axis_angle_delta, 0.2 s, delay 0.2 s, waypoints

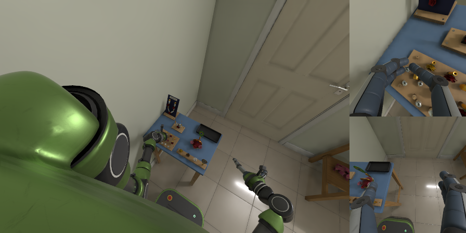R 465 -189 275, 76 11 -64, 14 -99 0, 126, tips 0 -75 146, 12 74 147, -12 74 147. L 458 409 56, 46 49 -74, 47 -84 -27, 4, tips 0 11 145, 12 -6 146, -12 -13 147. Base. Head 32 56. Camera 92 39 1024, 47 30 -83, 54 -84 0

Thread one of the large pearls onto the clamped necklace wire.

right position: 0.0 -0.1 0.0; rotation: -0.34 0.91 -0.23 0.4; index: 0.0 0.0 0.0; middle: 0.0 0.0 0.0
left position: 0.0 0.1 0.7; rotation: -0.49 -0.48 -0.73 0.6; gripper: 0.1; thumb: 0.0 -0.1 -0.1; index: 0.0 0.0 0.0; middle: 0.0 0.2 -0.1
base: 0.0 0.0 0.0
head: -0.9 0.0
